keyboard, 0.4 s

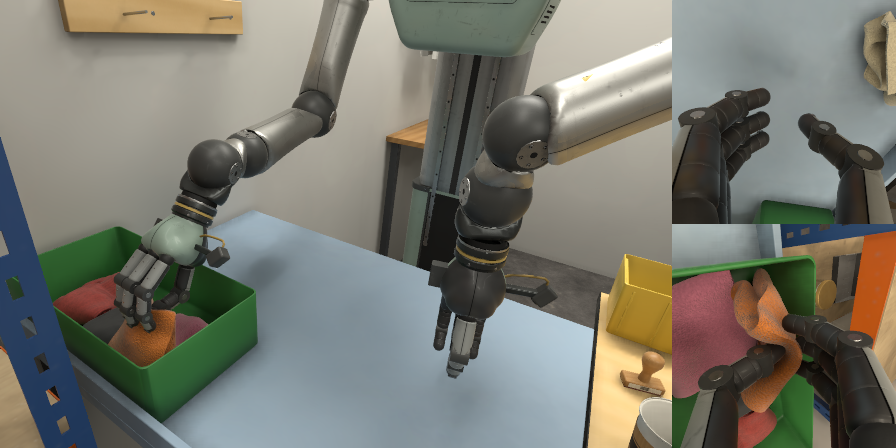R -246 382 458, -34 79 -51, -44 -61 -66, 7, tips 0 -7 142, 23 8 144, 0 17 147, -23 9 145. L 184 397 423, -2 100 -4, -31 -4 -95, 26, tips 0 23 145, 23 -21 147, 0 -21 147, -23 -21 147. Base. Camera 506, 2 44 90, 100 -5 0

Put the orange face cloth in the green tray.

R> d13 f11 w16 i4 l3 x7
